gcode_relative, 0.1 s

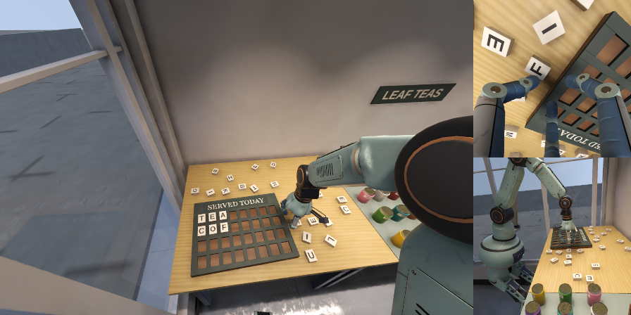R 403 33 62, 0 1 -100, -30 95 1, 43, tips 0 -29 147, 26 14 147, -26 15 146. Base. Camera 62 220 671, 74 9 -66, 12 -99 0

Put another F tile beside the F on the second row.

G91 G1 X1.9 Y-7.0 Z-5.3 A0.0 B0.0 C-0.8 S42.2
